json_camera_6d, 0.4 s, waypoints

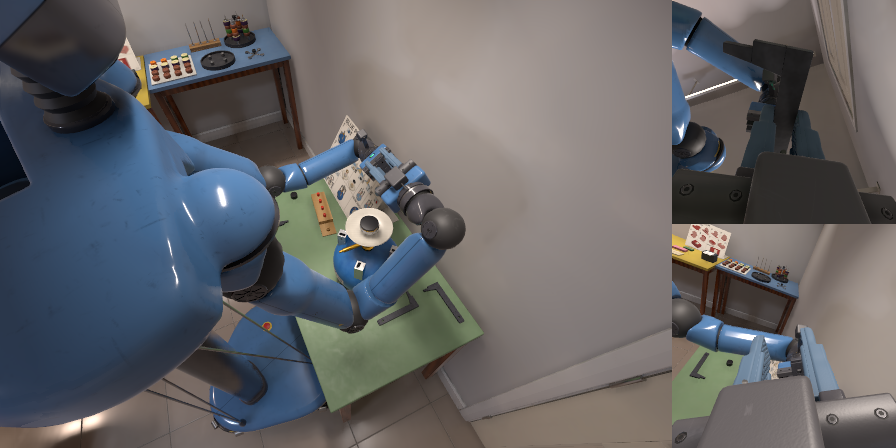R 94 -140 688, -43 -67 61, 73 -65 -19, 32. L 154 -126 834, 32 56 -76, 73 -66 -18, 19. Base. Camera 1046, -4 -59 -80
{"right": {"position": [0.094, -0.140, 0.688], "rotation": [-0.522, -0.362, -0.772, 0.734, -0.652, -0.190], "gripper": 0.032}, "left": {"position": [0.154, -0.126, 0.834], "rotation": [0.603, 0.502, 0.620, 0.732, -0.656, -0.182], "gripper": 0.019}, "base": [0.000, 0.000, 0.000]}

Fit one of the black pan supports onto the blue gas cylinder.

{"right": {"position": [0.110, -0.140, 0.735], "rotation": [-0.555, -0.503, -0.662, 0.756, -0.637, -0.150], "gripper": 0.032}, "left": {"position": [0.121, -0.147, 0.809], "rotation": [0.616, 0.623, 0.482, 0.754, -0.643, -0.133], "gripper": 0.010}, "base": [0.000, 0.000, 0.000]}
